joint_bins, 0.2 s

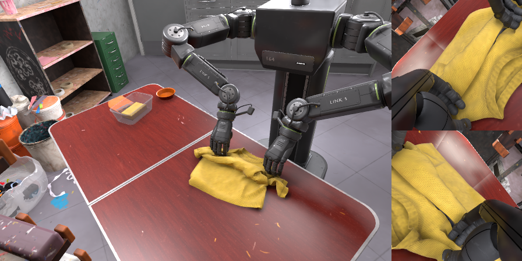R joints 94 31 -122 117 35 -59 98, 481 -61 15, 1 0 -100, 98 21 1, 14, tips 13 25 104, 17 51 105, 3 51 105, -10 53 102, -23 53 92. L joints 94 41 -124 121 32 -56 93, 469 106 13, 0 -1 -100, -97 24 0, 13, tips 13 -26 104, 18 -51 105, 3 -52 105, -11 -51 102, -23 -52 92. Torso joints 572. Base. Camera 1035 291 619, -60 -52 -60, -59 80 -10

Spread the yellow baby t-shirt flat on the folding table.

128 128 128 128 129 128 128 19 128 130 128 128 125 128 128 126 127 128 126 128 128 125 128 128 128 128 128 128 128 128 19 128 126 128 128 130 128 128 130 128 128 130 128 127 131 128 128 128 128 128
